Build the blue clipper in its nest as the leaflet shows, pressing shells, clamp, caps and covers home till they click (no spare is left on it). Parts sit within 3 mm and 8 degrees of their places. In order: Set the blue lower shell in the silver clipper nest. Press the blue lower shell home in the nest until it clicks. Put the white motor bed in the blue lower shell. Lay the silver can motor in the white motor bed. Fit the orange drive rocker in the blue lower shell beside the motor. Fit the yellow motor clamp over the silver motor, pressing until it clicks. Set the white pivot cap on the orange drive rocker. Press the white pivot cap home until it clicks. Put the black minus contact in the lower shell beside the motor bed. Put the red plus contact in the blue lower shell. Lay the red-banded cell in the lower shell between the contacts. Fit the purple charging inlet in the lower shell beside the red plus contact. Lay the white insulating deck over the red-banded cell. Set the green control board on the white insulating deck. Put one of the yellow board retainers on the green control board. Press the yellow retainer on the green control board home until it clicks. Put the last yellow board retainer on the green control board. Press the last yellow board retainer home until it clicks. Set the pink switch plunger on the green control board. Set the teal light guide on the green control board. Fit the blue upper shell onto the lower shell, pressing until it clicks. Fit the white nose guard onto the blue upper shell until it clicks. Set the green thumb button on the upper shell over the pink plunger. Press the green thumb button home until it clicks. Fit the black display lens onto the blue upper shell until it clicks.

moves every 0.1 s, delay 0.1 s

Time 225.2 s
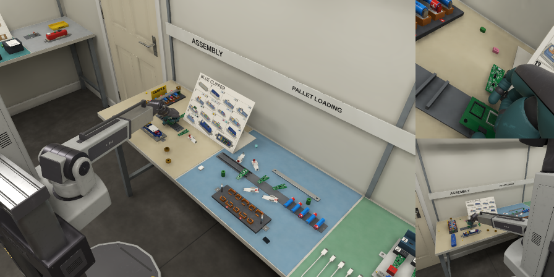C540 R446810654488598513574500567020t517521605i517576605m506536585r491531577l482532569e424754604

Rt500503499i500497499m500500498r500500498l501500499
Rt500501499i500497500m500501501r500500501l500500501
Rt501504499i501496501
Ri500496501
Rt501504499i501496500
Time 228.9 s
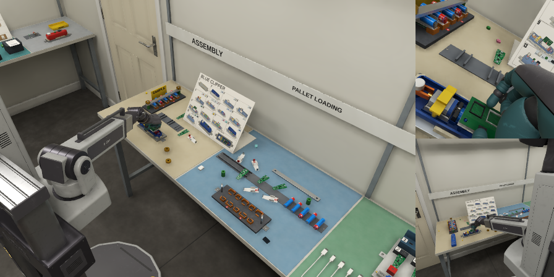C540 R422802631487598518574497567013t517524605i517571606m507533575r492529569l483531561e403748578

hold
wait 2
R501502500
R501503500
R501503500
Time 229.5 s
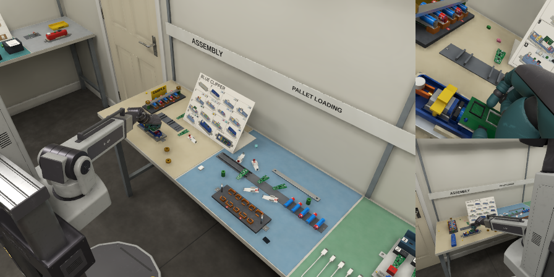C540 R422803631487598518574497567013t517524605i517571606m507533575r492529569l483531561e403749578

hold
hold
hold
hold
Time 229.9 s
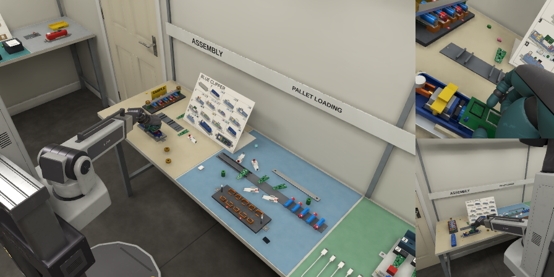C540 R422803631487598518574497567013t517524605i517571606m507533575r492529569l483531561e403749578

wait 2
Rt500503499i500497499
Rt500501500i500499500
Rt500499500i500501500r500501500
Rr500501500
Rt500498500i500502500r500499500
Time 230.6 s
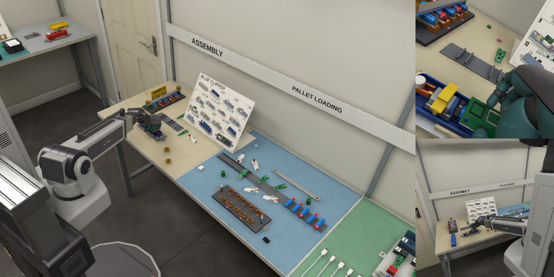C540 R422803631487598518574497567014t517523605i517571606m507533575r492529569l483531561e403749578

Rt500497501i500504500m500501505r500500503l500500502
Rt499495502i499506500m500502508
Rm500503508r499502505l500500506
Rm500502506r499502505l500500504
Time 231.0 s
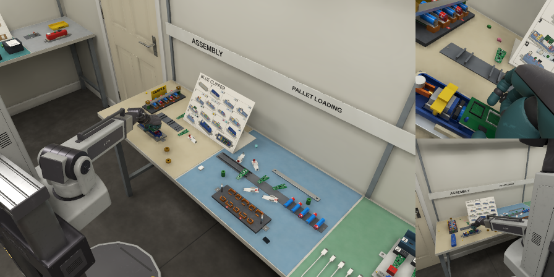C540 R422803631487598518574497567021t517519606i517576606m507534581r492529572l483531563e403749578

Rm500502504r500501503
Rr500501503l500501502
Rm500501502l500501502
Rl500501504
Rr500500501
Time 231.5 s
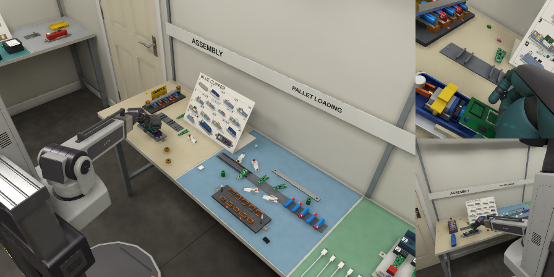C540 R422803631487598518574497567025t516518607i516578606m507536587r491531578l482532569e403749578

Rl500500503
R501498500t500502499i500497500
R501492500500501500500t501505498i501494500
R497485501500504500500t501508498i501491500
R488483503499512500500t501510498i501490499
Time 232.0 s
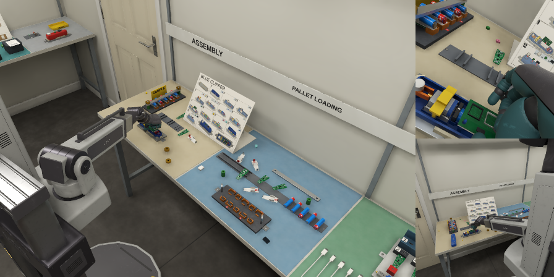C540 R422800631488597519576497565018t517522605i517573606m507536587r491531579l482532570e401746579

R477485506499520500500t501509499i501494499
R466487509499529500500t501501499i501496499
R458491512498536500500t500499500
R452496514498538501500t500499500
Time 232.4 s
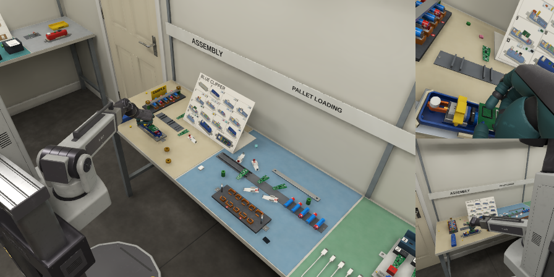C540 R409794634495598520595498531009t518528604i518566605m507536587r491531579l482532570e382741588

R450503514498536501500t500503500i500499500
R452508512498533501500t500501499i500497499m500500499r500500498l500500499
R458510510498530502500t500502499i500496499m500498496r500499496l501500497
R470511506498523502500t500499500i499500500m499500500r500500499l500501501
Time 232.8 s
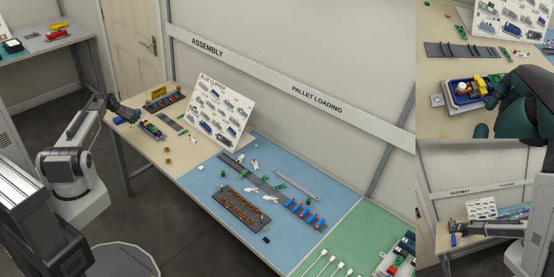C540 R389797639504598519598499482005t517529603i518563604m507536585r491531577l482532569e360743606

R482510503498514502500t500501501i500502501m500500501r500500501
R492506501498507501500l500501502
R498503501499502501500l500500501
hold
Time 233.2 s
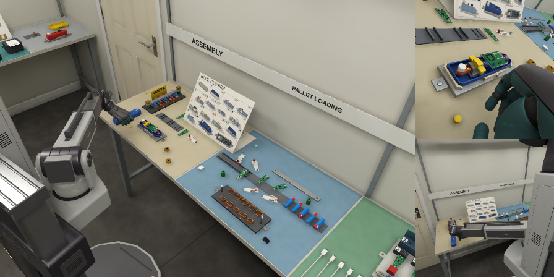C540 R384799639506598517595500469005t517530604i518565605m507536586r491531579l482533570e355745612

hold
R503507503
R505514507
R509520512
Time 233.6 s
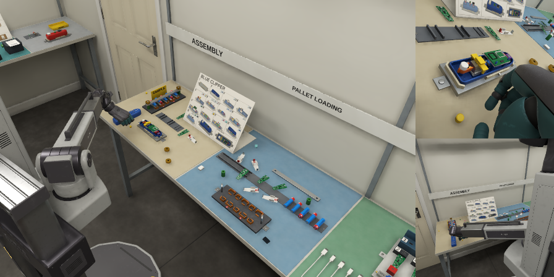C540 R385802641505598516595500469005t517530604i518565605m507536586r491531579l482532570e356748613

R511521515
R508520511
R504516504t500502500i500498500
R502509500t500502499i500498499m500500499r500500498l501500499
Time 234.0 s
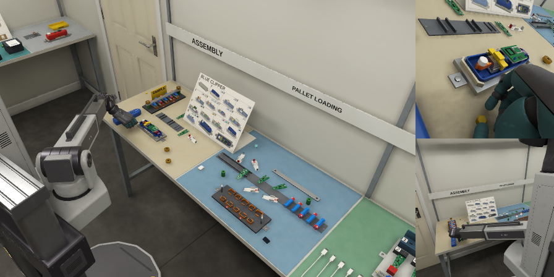C540 R387811645505599516595500469005t517531604i518565605m507536586r491531579l482532570e358755618

Rm500499498r500499497l501500498
R501500500t500500499m500500501r500500499l501500500
Rt500501500i500499500m500500499r500500499l501500500
Rt500500501m500501502r500500501l500500502
Rt500501500
Ri500498500m500500499r500500499l501500500
Rt500501500i500499500m499500500r499500500l500501501
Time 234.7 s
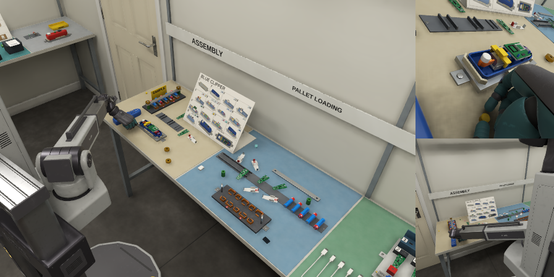C540 R387811645505598517595500469000t517533604i518562604m506536586r491531578l482532570e358756618

Rt500501500r500500499
Rt500502500i500499500m500499499r500499498l500500499
Rt500502500i500497499m500500501r500500499l501500501
Rt500504500i501495499r500501500
Rt500504500r500500501
Ri501496499
Rt500501500i500499500
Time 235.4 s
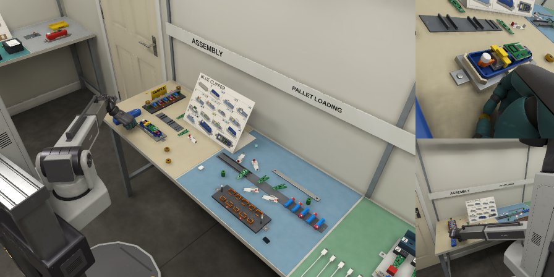C540 R387811645505598517595500469000t517537604i519558604m506536587r491532579l482532571e358756618

Rt500499499i500499499m500500498r500499497l500500499
Rm500499497l501500497
Rt500501499i500498499m500499496r500499496
Rm500499497r500499496l501500497
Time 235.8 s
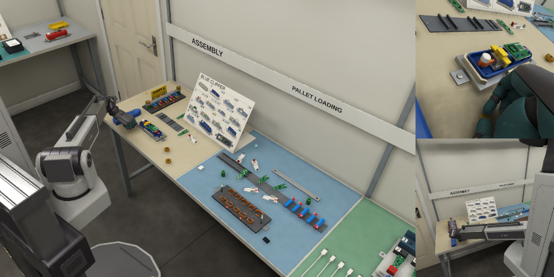C540 R387811645505598517595500469000t517536604i519557603m506535585r492531577l482532569e358756618

hold
R501499500m500499498r500500497
R501492500
R503483499500499500500
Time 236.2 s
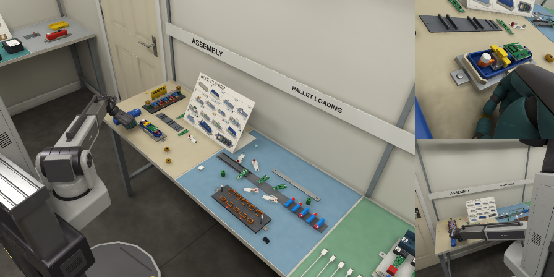C540 R387811645505598517595500469000t517537604i519557604m506535582r492530574l482532566e358755618

R512474496500495500500
R523470492500492500500
R538472485501489500500
R550478480501488500500
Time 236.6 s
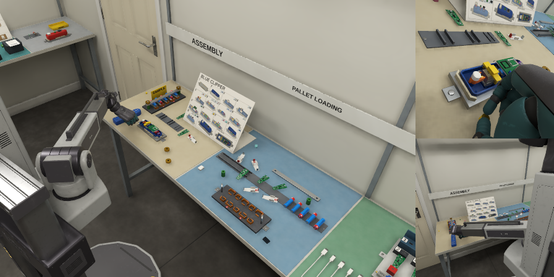C540 R394800643504598517597500477000t517537604i519557604m506534581r492530573l482532566e367745611

R552489477501490500500
R546499478501492500500
R532507484501494499500
R519509490500496499500
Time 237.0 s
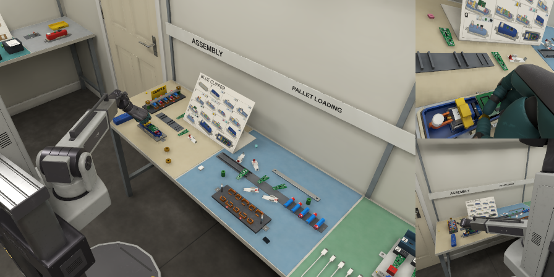C540 R414796634501598519600501492000t517537604i519557604m506534581r492530573l482532566e383743599

R509507495
hold
hold
hold
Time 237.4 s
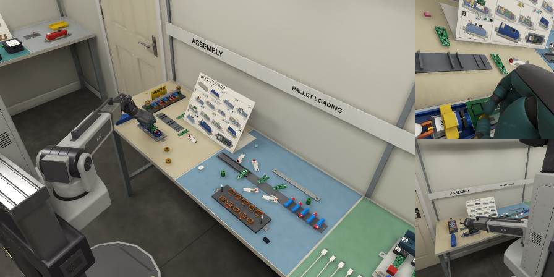C540 R417799632501598518600500494000t517537604i519557604m506534581r492530573l482532566e385745597

R501501500
R501503501498499501500
R501504501
R501503500499499501500
